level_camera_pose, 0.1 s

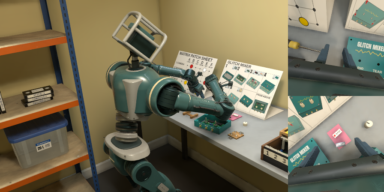R 435 755 1621, 47 88 8, 14 2 -99, 105. L 314 768 1860, 37 86 35, 54 11 -84, 40. Base. Camera 828, -3 37 93, 100 9 0
R609689655547588508514502401105 L578692715537586535554511416040 B500500500

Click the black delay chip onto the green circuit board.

R609692655547588508514502401065 L579692715
